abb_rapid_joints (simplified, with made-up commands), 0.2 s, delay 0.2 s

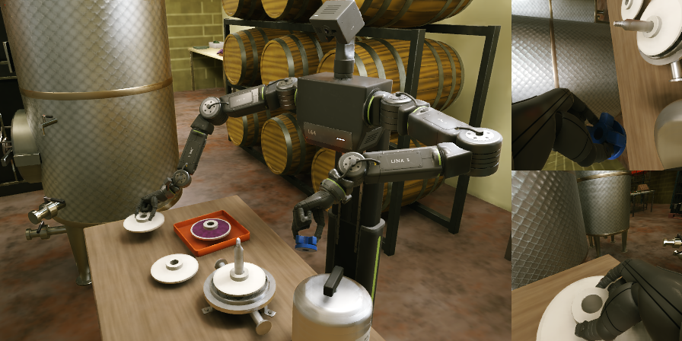R joints 68 60 -125 70 -23 -30 -154, 568 -501 74, 67 30 -68, 41 -91 0, 32, tips 13 8 105, 12 68 105, 5 38 53, -9 35 48, -18 34 43. L joints 82 68 -92 118 36 -44 2, 569 262 303, 58 39 -71, -56 83 0, 14, tips 13 -19 104, 13 -54 105, 5 -38 53, -9 -36 47, -19 -35 43. Torso joints 927. Camera 1203 744 802, -65 -66 -38, -71 71 -1
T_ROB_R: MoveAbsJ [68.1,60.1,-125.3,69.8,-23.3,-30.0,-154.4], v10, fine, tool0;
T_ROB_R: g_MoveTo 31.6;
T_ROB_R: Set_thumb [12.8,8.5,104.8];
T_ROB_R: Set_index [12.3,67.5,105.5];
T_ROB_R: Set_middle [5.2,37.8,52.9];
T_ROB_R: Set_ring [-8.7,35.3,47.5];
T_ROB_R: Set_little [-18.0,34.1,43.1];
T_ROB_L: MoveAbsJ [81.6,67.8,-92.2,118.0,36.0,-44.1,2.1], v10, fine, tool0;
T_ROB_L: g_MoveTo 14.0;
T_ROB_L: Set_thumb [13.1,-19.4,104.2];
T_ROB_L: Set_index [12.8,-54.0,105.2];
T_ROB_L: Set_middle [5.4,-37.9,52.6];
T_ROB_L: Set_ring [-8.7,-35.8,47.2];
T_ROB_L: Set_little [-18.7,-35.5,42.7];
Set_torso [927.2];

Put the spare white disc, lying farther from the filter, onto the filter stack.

T_ROB_R: MoveAbsJ [75.7,62.1,-128.8,83.4,-16.0,-36.4,-165.0], v300, fine, tool0;
T_ROB_R: g_MoveTo 16.4;
T_ROB_R: Set_thumb [14.8,37.1,98.8];
T_ROB_R: Set_index [15.4,40.8,98.7];
T_ROB_R: Set_middle [5.2,37.3,53.2];
T_ROB_R: Set_ring [-8.9,35.5,47.4];
T_ROB_R: Set_little [-17.7,34.1,43.0];
T_ROB_L: MoveAbsJ [81.5,67.9,-92.2,118.0,35.9,-44.0,2.1], v10, fine, tool0;
T_ROB_L: g_MoveTo 0.0;
T_ROB_L: Set_thumb [13.9,-34.8,100.1];
T_ROB_L: Set_index [14.9,-38.1,100.1];
T_ROB_L: Set_middle [5.4,-37.4,53.3];
T_ROB_L: Set_ring [-9.0,-35.2,47.1];
T_ROB_L: Set_little [-18.4,-35.5,42.7];
